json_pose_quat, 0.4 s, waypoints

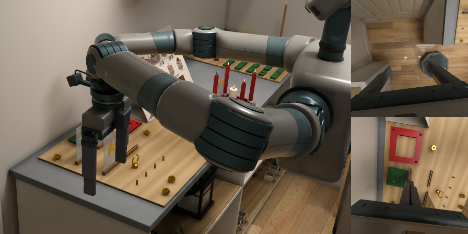R 785 -185 132, 0 0 -100, -100 10 0, 2. L 427 477 391, 0 0 -100, 0 -100 0, 128. Base. Camera -44 1377 1068, 30 -83 -47, -92 -38 8
{"right": {"position": [0.785, -0.185, 0.132], "rotation": [0.003, 0.672, -0.740, 0.000], "gripper": 0.002}, "left": {"position": [0.427, 0.477, 0.391], "rotation": [0.001, 1.000, 0.000, -0.001], "gripper": 0.128}, "base": [0.000, 0.000, 0.000]}

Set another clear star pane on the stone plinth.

{"right": {"position": [0.770, -0.204, 0.196], "rotation": [0.001, 0.672, -0.740, 0.001], "gripper": 0.000}, "left": {"position": [0.426, 0.477, 0.391], "rotation": [0.000, 1.000, 0.000, 0.000]}}
